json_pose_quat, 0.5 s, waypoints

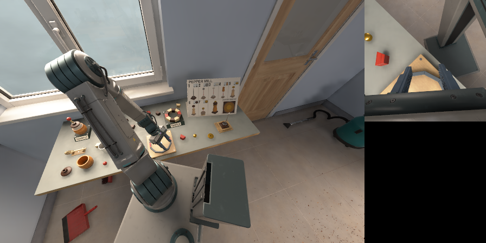R 107 -263 96, -49 10 -86, 21 98 -1, 53. Base. Head -78 52. Camera -61 76 791, 12 -61 -78, -98 -20 0
{"arm": {"position": [0.107, -0.263, 0.096], "rotation": [0.259, -0.106, -0.960, -0.024], "gripper": 0.053}, "base": [0.000, 0.000, 0.000], "head": [-1.370, 0.901]}

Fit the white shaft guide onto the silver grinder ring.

{"arm": {"position": [0.238, -0.206, 0.096], "rotation": [0.257, -0.108, -0.960, -0.028]}, "base": [0.000, 0.000, -0.001], "head": [-1.363, 0.901]}
